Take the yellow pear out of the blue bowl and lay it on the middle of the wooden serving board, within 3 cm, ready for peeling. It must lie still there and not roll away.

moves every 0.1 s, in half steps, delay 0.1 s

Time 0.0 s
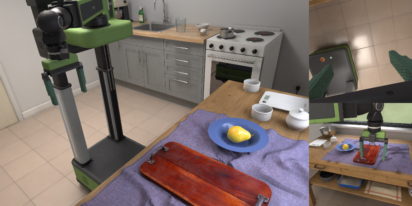C529 R414593433500600500437500422110e414526458

hold
R520500499
R549500500500498500497
R588500500500496500500
R618500500500494500500
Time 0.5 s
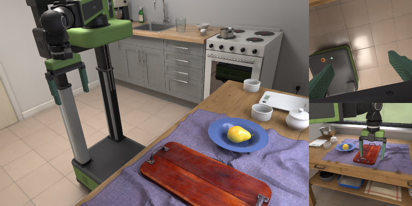C529 R418593433500600500437500422107e416526458

R638500502500492500500
R646500500500492500496
R651500501501492498500
R651500501500492497500
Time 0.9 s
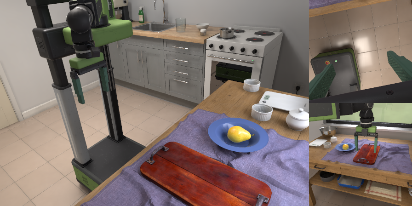C529 R440593433499600500440500420103e433526458

R651500501500492497500
R651500501500492497496
R653500502
R653500502501494498500
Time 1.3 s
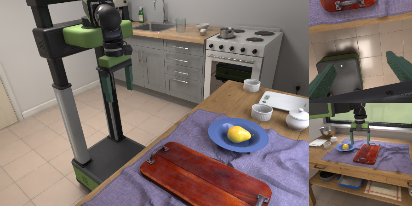C529 R464593433499600500444500417099e453526457

R651500501501492498500
R651500501500492500496
R651500501498492499500
R653500502500492497500
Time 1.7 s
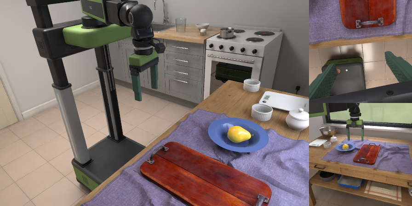C529 R489593433499600500447500415095e475526455

R651500501500492497500
R651500501501492498497
R651500501501492498500
R651500501500494497500
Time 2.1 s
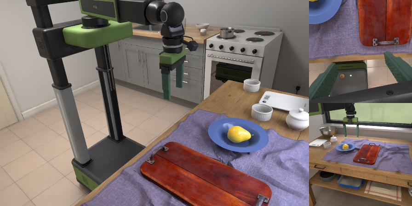C529 R513593433499600500451500413092e496526453

R651500501500492497500
R651500501500492497496
R651500501500492500500
R651500501500494500500
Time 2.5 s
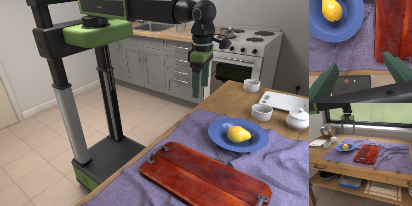C529 R537593432500600500455500411088e518526451

R653500502498492499500
R651500501500492497497
R636500501
R613500499501494498500
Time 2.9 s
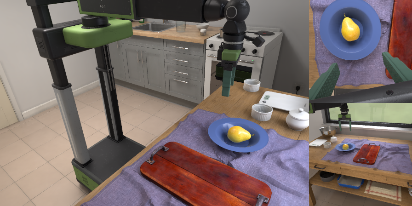C529 R562593432499600500459500409085e541526450

R578500501
R543500501
hold
hold
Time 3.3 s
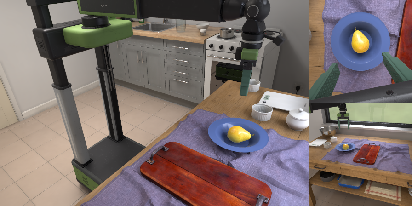C529 R574593432499600501460500408085e555526448

hold
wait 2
R500508500e499508502
R500520500e499520502
R500536500e499536502
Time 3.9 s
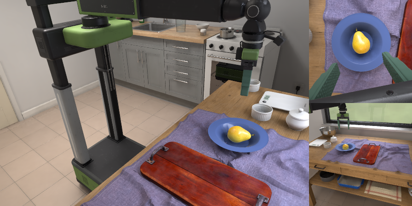C529 R574594432500600500460500408085e556527448

R500552500e499548502
R500566500e499556502
R500574500e499560502
R500574500e499560502
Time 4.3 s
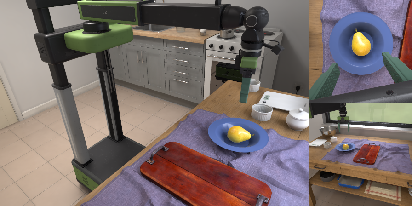C529 R574602432500600500460500408085e556533448

R500572500e499560502
R500574500e499560502
R500572500e499560502
R500572500e499560502
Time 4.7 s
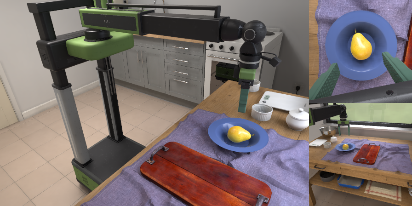C529 R574612432500600500460500408085e556543448

R501574498e499560502
R501572498e499560502
R500572500e499560502
R498568499e499560502
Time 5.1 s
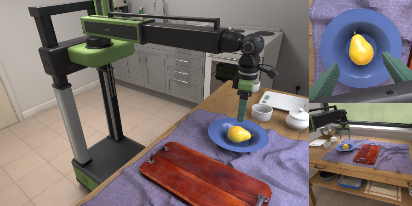C529 R575622432500600500460500408085e556553448

R500558500e499558502
R500542500e499542502
R500522500
hold
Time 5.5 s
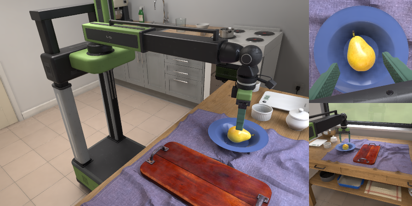C529 R574630432500600500460500408085e556563448

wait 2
R500502500
R500514500e499516502
R500534500e499532502
R500554500e499548502
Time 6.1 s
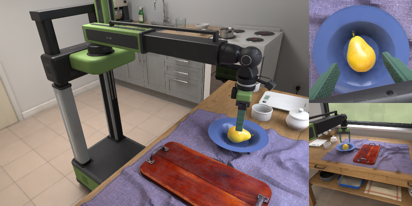C529 R574631432500600500460500408085e556564448

R500566500e499558502
R500572500e499560502
R500568500e499560502
R500560500e499560502
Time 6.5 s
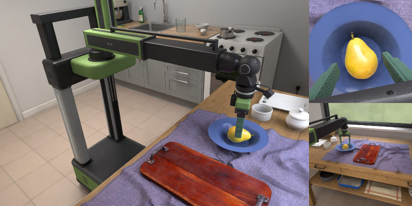C529 R574640432500600500460500408085e556573448

hold
R500522500
hold
hold
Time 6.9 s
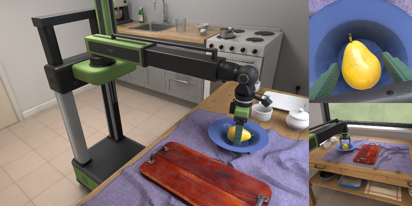C529 R574647432500600500460500408085e556580448

hold
R500500500500500500497
hold
R500500500500500500497
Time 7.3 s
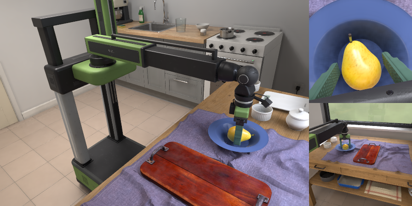C529 R574647432500600500460500408082e556580448

hold
R500500500500500500497
hold
R500500500500500500497
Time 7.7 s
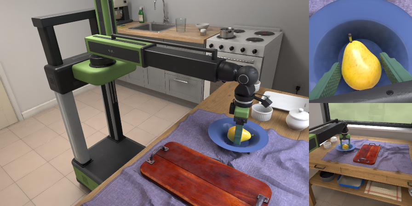C529 R574647432500600500460500408076e556580448

hold
R500500500500500500497
hold
R500500500500500500497
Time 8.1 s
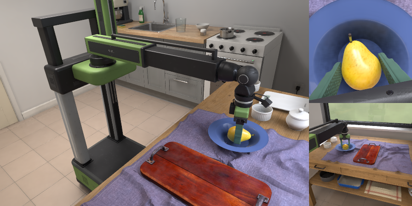C529 R574647432500600500460500408070e556580448

hold
hold
R500500500500500500497
hold
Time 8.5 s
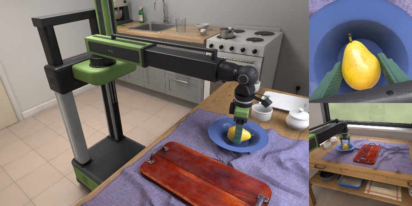C529 R574647432500600500460500408068e556580448

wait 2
R500492500500500500497e499492502
R500476500e499478502
R500458500e499460502
R500440500e499448502
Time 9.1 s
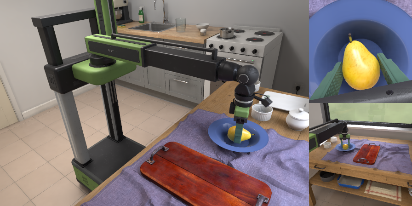C529 R574646432500600500460500408066e556579448

R500428500e499442502
R500426500e499440502
R500428500e499440502
R500440500e499442502
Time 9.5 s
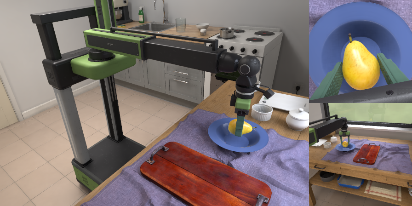C529 R574637432500600500460500408065e556570448

R500458500
hold
hold
hold
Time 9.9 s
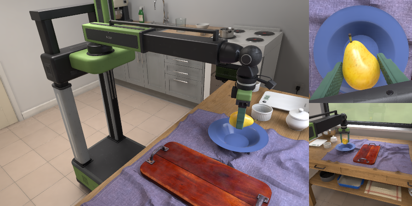C529 R574630432500600500460500408066e556563448

R500500500
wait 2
R481500479
R461500458
R436500431
R421500415
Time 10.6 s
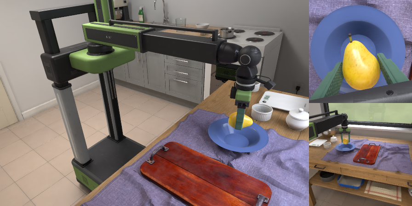C529 R572630430500600500461500408066e554563446

R412500406
R408500401
R406500400
R406500400
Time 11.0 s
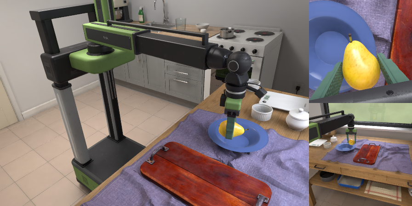C529 R559630416500600501461501408066e542563433

R406500400
R406500400
R405500399
R408500401
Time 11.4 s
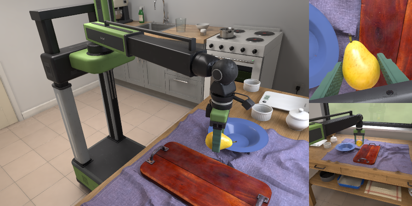C529 R543630400500600501461501408066e528563419

R421500415
R438500435
R460500460
hold
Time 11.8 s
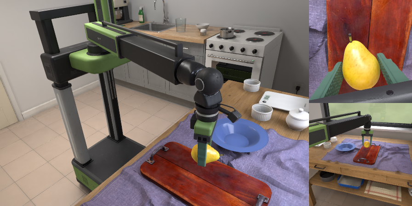C529 R530630385500600501461501408066e517563406

hold
hold
hold
R500502500
R500510500e500512503
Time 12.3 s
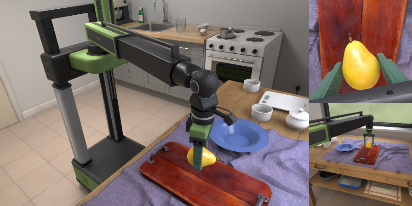C529 R527630383500600500460500408066e514563404

R500526500e500528503
R500544500e500542503
R500560500e500554503
R500568500e499558502
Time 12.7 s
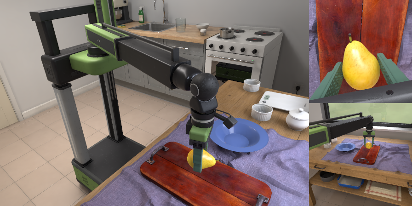C529 R527633383500600500460500408066e514566404

R500566500e499560502
R500554500e499556502
R500536500e499538502
hold
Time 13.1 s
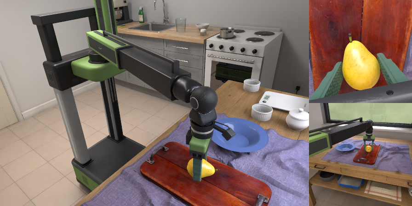C529 R527643383500600500460500408066e514576404

hold
hold
hold
R500502500500500500536
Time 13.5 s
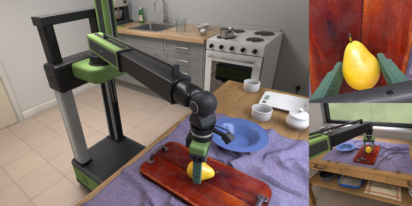C529 R527645383500600500460500408065e514578404

hold
hold
hold
hold
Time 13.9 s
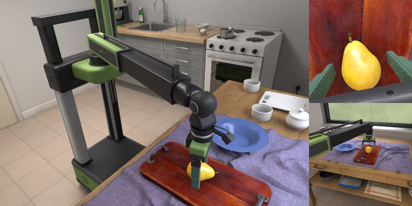C529 R527645383500600500460500408101e514578404

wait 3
R502496501
R502488501e502488501
R500472500e502472501
R500454500e500458500
R500438500e500446500
